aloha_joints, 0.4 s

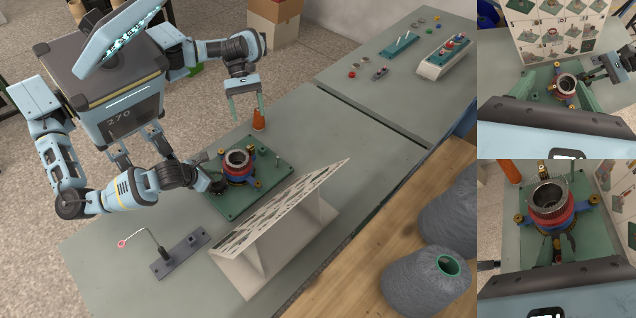R joints 95 15 -60 86 -94 70 -30, 542 75 945, 0 71 -70, 100 0 0, 16. L joints 111 62 -54 123 -102 79 32, 527 243 1105, 63 -31 -71, -45 -89 -1, 79. Torso joints 385. Base. Camera 1043 -212 1750, -49 38 -78, 66 75 -4
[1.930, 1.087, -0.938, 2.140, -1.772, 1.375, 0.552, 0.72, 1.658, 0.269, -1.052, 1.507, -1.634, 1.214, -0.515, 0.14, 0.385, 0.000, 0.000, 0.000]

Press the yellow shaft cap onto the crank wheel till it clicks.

[1.930, 1.087, -0.938, 2.134, -1.771, 1.374, 0.547, 0.72, 1.645, 0.257, -1.066, 1.488, -1.645, 1.206, -0.525, 0.00, 0.385, 0.000, 0.000, 0.000]
